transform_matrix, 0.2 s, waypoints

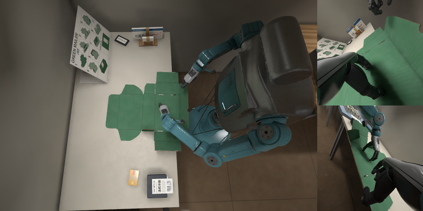R 291 -155 88, 6 5 -100, 79 61 7, 29, tips 16 16 107, 16 78 107, 6 43 74. L 444 21 17, 1 -3 -100, -27 96 -3, 75, tips 16 0 124, 21 -90 125, 4 -91 125. Base. Camera 520 364 1218, -3 -32 -95, -100 2 3
right matrix: -0.608 0.792 0.056 0.291 0.794 0.606 0.048 -0.155 0.004 0.073 -0.997 0.088; gripper: 0.029; thumb: 0.016 0.016 0.107; index: 0.016 0.078 0.107; middle: 0.006 0.043 0.074
left matrix: -0.963 -0.269 0.011 0.444 -0.269 0.963 -0.031 0.021 -0.002 -0.032 -0.999 0.017; gripper: 0.075; thumb: 0.016 0.000 0.124; index: 0.021 -0.090 0.125; middle: 0.004 -0.091 0.125
base: 0.000 0.000 0.000

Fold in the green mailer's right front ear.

right matrix: -0.609 0.791 0.053 0.293 0.793 0.607 0.047 -0.155 0.005 0.070 -0.998 0.087; middle: 0.006 0.044 0.074
left matrix: -0.964 -0.267 0.008 0.441 -0.267 0.963 -0.032 0.025 0.001 -0.033 -0.999 0.000; gripper: 0.073; thumb: 0.015 -0.003 0.124
